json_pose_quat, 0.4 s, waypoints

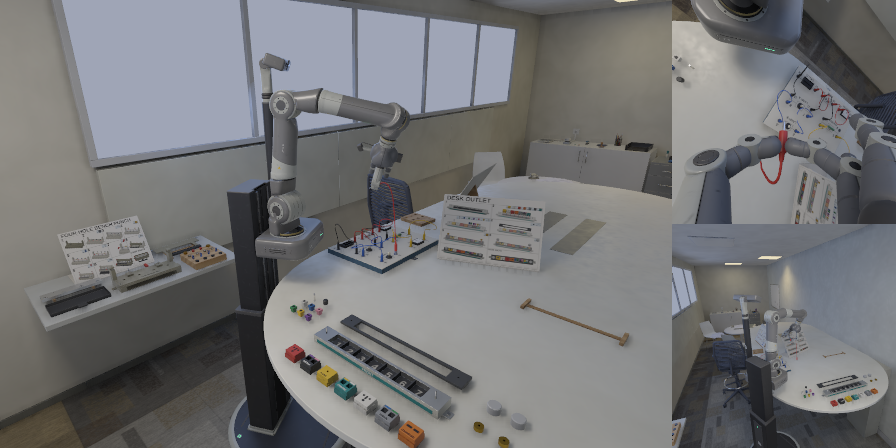R 400 82 397, -28 28 -92, -2 96 29, 4, tips 0 -16 159, 30 94 176, 0 11 161, -30 94 177. Base. Camera 686 -1408 798, -27 90 -35, 96 28 -2
{"arm": {"position": [0.400, 0.082, 0.397], "rotation": [0.138, 0.030, -0.979, -0.146], "gripper": 0.004, "thumb": [0.000, -0.016, 0.159], "index": [0.030, 0.094, 0.176], "middle": [0.000, 0.011, 0.161], "ring": [-0.030, 0.094, 0.177]}, "base": [0.000, 0.000, 0.000]}

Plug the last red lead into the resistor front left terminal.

{"arm": {"position": [0.410, 0.219, 0.451], "rotation": [0.026, 0.074, -0.985, -0.151], "gripper": 0.000, "thumb": [0.000, -0.001, 0.149], "index": [0.030, 0.094, 0.177], "middle": [0.000, -0.014, 0.143], "ring": [-0.030, 0.094, 0.176]}}
